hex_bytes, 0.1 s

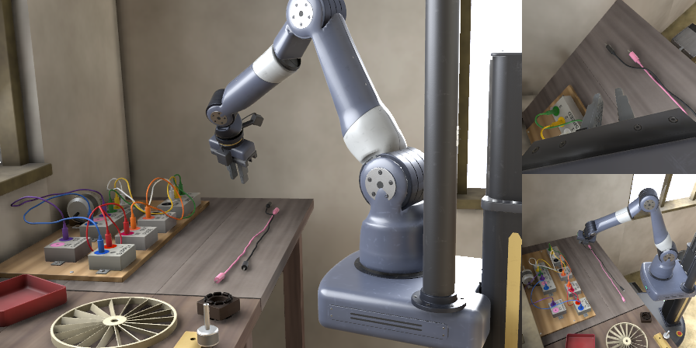R -70 343 1654, 10 84 53, 80 25 -55, 24. Base. Camera 458, -1 20 98, 100 4 0

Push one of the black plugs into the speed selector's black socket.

85D83A86F81088C738C86800800800
